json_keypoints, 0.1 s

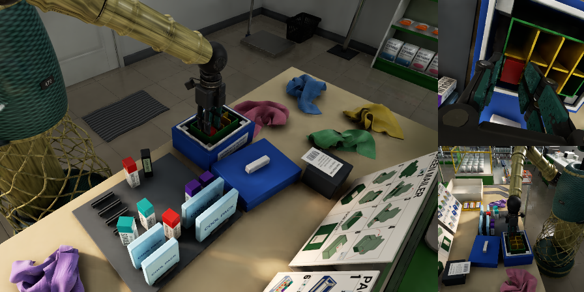R 767 34 145, 1 0 -100, 45 89 0, 34. Base. Camera 968 -676 756, -16 70 -69, 96 28 6
{"arm": {"points": [766.6, 33.8, 264.9, 755.0, 9.3, 144.9, 779.6, 57.7, 144.9]}, "base": [0.0, 0.0, 0.000]}

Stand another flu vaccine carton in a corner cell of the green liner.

{"arm": {"points": [751.6, 16.4, 284.3, 739.6, -7.9, 164.3, 764.9, 40.2, 164.4]}}
